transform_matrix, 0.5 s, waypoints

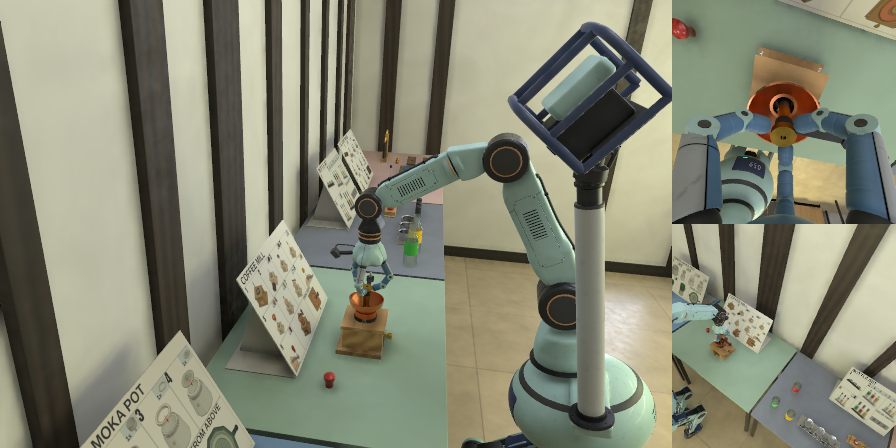R 449 30 167, -1 0 -100, -7 -100 0, 28, tips 0 -24 132, 20 9 132, -17 12 131. Base. Camera 74 1262 855, 33 -87 -36, -93 -37 3
matrix: 0.997 -0.071 -0.010 0.449 -0.071 -0.997 0.004 0.030 -0.010 -0.003 -1.000 0.167; gripper: 0.028; thumb: 0.000 -0.024 0.132; index: 0.020 0.009 0.132; middle: -0.017 0.012 0.131
base: 0.000 0.000 0.000

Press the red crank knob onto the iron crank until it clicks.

matrix: 0.998 -0.070 -0.009 0.449 -0.069 -0.998 0.004 0.030 -0.009 -0.003 -1.000 0.179; gripper: 0.044; thumb: 0.000 -0.030 0.133; index: 0.026 0.015 0.133; middle: -0.025 0.015 0.133
